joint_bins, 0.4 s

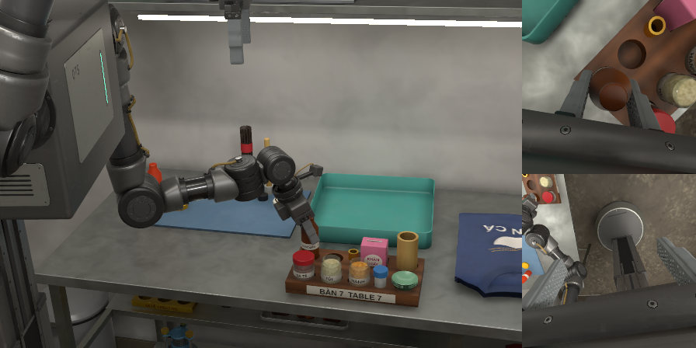R joints 157 -5 -119 99 -37 60 -154, 385 32 657, 0 0 -100, 0 -100 0, 110. L joints 2 1 17 99 9 -80 -5, 479 407 90, 35 14 -93, 37 -93 0, 41. Torso joints 923. Base. Camera 531 -1203 1004, -9 90 -42, 100 8 -5

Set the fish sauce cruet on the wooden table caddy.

128 128 128 128 128 128 128 255 128 128 128 127 128 128 128 121 128 128 128 128
